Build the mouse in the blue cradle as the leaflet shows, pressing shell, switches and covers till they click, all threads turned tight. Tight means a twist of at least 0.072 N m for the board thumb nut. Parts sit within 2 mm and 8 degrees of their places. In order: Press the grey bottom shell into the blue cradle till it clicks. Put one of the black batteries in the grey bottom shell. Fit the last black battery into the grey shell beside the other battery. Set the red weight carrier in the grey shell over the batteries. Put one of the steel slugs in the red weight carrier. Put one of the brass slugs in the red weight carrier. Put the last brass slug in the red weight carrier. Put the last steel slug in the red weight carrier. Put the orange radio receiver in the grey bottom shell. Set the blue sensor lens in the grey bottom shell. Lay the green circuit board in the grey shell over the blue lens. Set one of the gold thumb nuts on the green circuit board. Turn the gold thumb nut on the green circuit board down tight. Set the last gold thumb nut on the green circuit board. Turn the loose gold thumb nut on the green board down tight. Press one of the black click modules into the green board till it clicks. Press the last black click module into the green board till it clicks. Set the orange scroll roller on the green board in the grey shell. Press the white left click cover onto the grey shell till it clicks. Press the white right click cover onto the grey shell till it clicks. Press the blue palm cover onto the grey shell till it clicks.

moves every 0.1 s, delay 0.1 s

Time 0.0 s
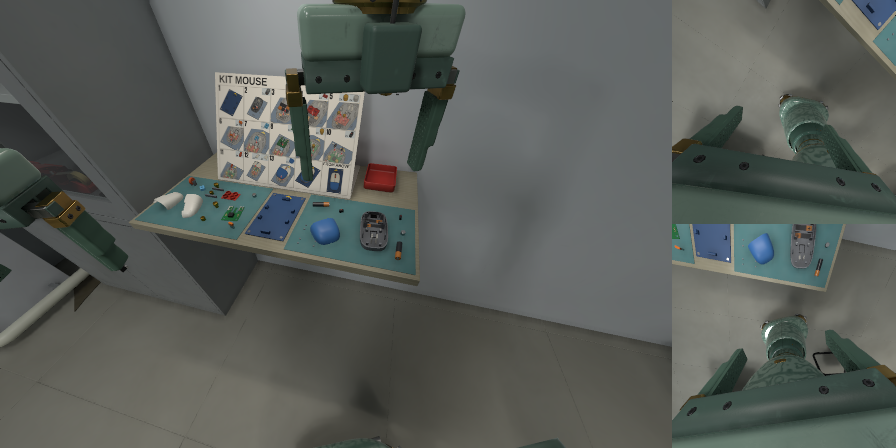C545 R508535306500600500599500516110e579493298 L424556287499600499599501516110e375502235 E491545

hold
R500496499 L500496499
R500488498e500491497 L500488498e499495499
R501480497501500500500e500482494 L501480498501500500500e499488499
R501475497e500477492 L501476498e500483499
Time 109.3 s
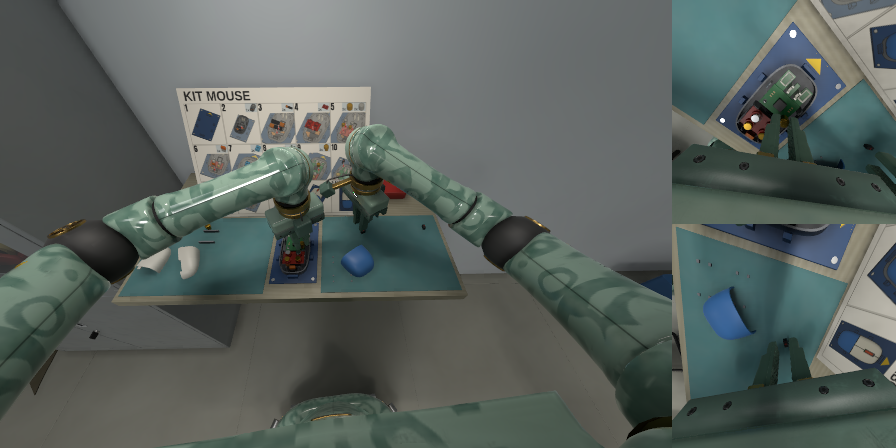C550 R516612343499600500451499587016e575578304 L480615329499600500589500545012e418568294 E494551

L500501500500534500500e503510497
L500501500500540500500
L500501500500537500500
L500501500500529500510
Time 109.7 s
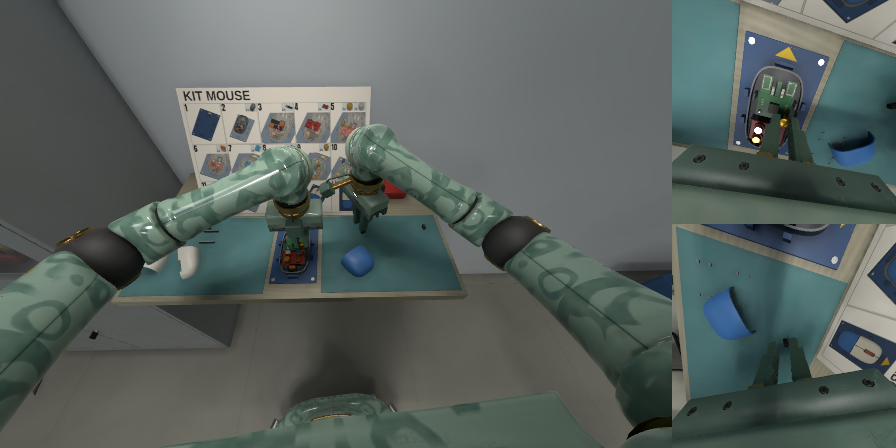C550 R516612343499600500451499587016e575578304 L480615329500600500600500493012e419571293 E494551

L500501500500517500504
hold
hold
L500499499499500501500
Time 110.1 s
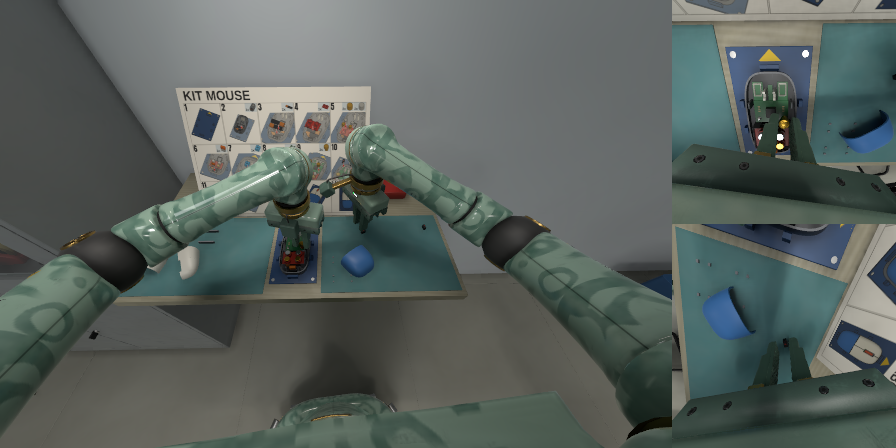C550 R516612343499600500451499587016e575577304 L480615329500600500598500478016e419572293 E494551

L500499499495500501500
L500500499491500502500
L500500500490500503500
L500499500490500503500
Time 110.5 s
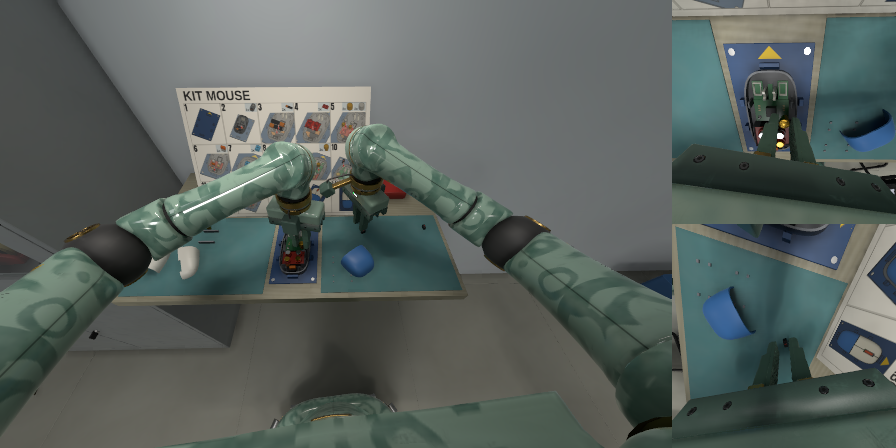C550 R516612343499600500451499587016e575577304 L480616329496599489597501478016e423569295 E494551

L499499500494500501500
L498499499498500500500e501502499
L496498493
L496497488
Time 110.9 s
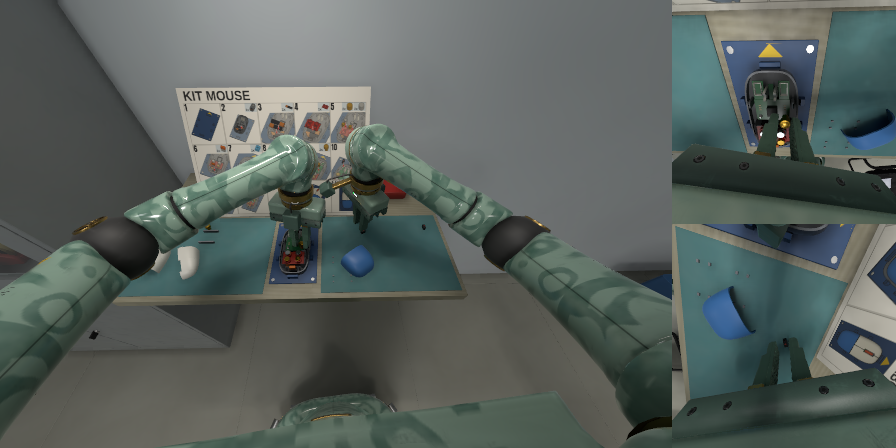C550 R516612343499600500451499587016e575578304 L480615328496599483597501478017e423568295 E494551

L499498489
L504499496
L508502511
L507504523
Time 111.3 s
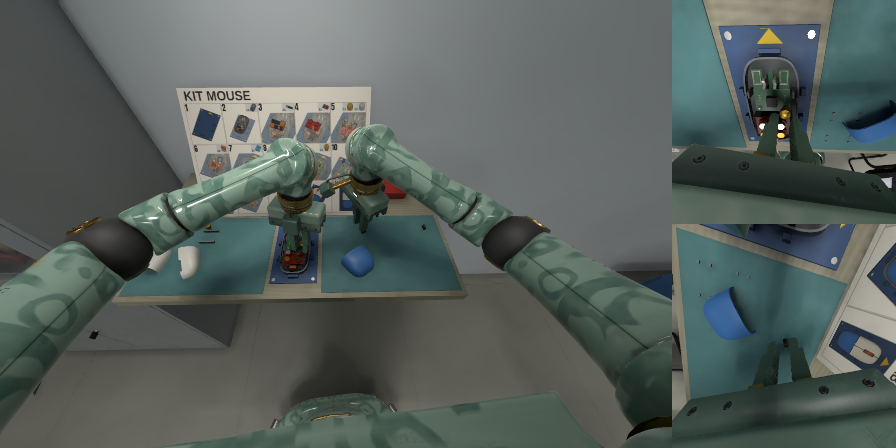C550 R516612343499600500451499587016e575578304 L480615326495599484597501478017e423568296 E494551

L503503518
L497501506
L492497489
L492495476
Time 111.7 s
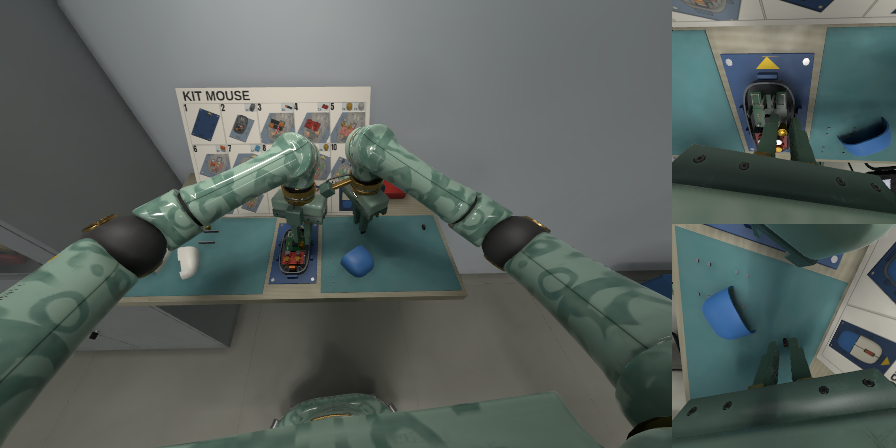C550 R516612343499600500451499587016e575578304 L480616330495599483598501478017e425568296 E494551

L497496481e489501497
L504498494e503502500
L508502511
L507504522
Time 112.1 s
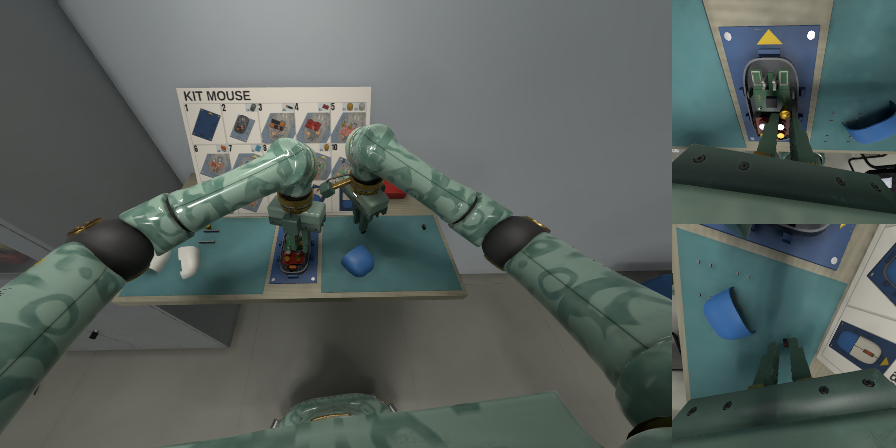C550 R516612343499600500451499587016e575578304 L481616328495599484598501478017e425568296 E494551

L503503517
L497500506
L493497489
L492495476
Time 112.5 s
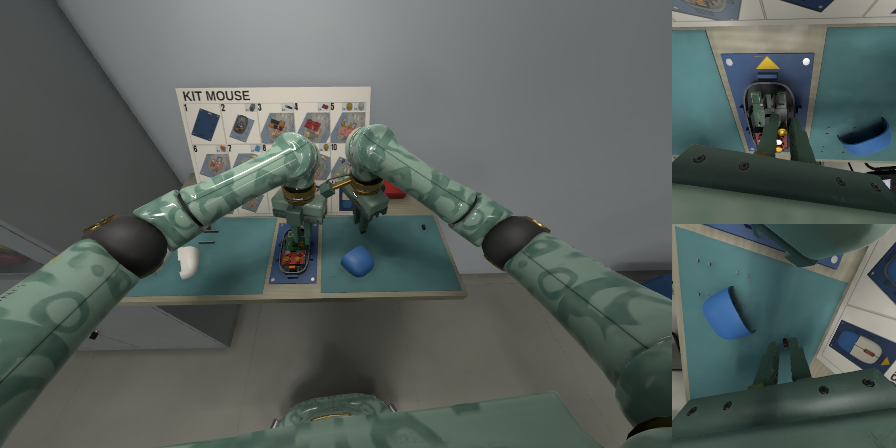C550 R516612343499600500451499587016e575578304 L480616330495599484598501478017e425568296 E494551

L497496480
L504498494
L508502511
L507504523e522503504
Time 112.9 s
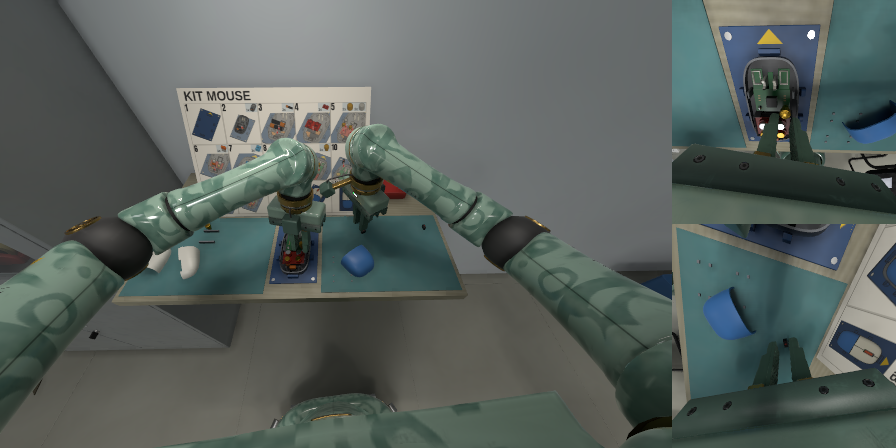C550 R516612343499600500451499587016e575578304 L481615328495599484598501478017e424567296 E494551

L503503518
L497501505
L492497488
L492495476
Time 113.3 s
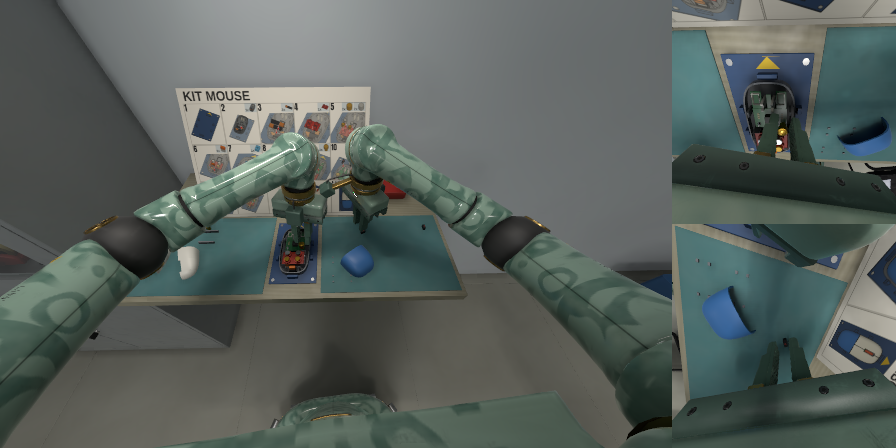C550 R516612343499600500451499587016e575578304 L480616330496599484598501478017e425568296 E494551

L497496481
L503498494
L508501511
L508504522
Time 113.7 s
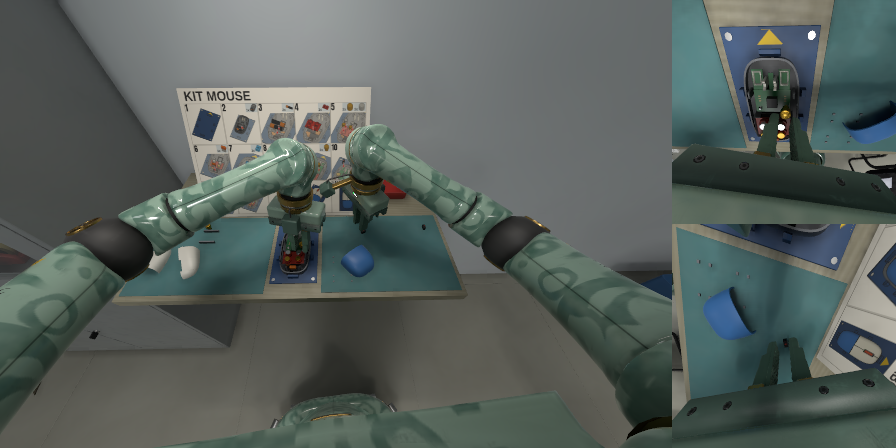C550 R516612343499600500451499587016e575578304 L481616328495599484598501478017e424568296 E494551

L503503517
L497501505
L493497489e487504496
L492495477e480503494
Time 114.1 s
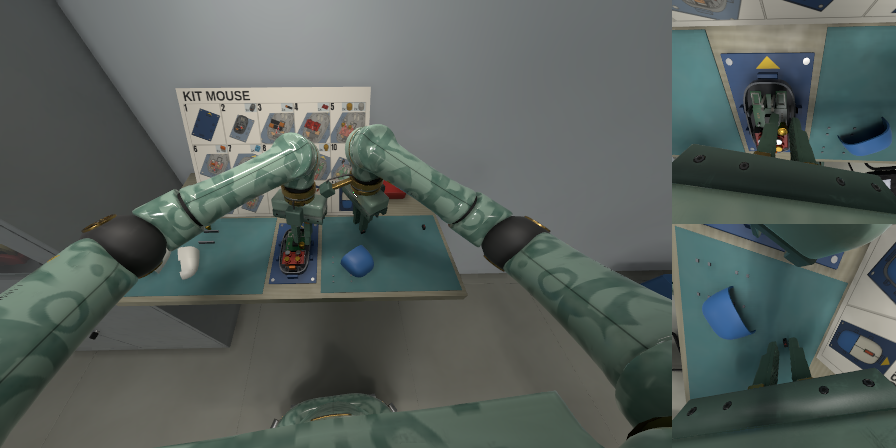C550 R516612343499600500451499587016e575578304 L480616330495599484598501478017e425568296 E494551

L494496482
hold
L498499498
hold
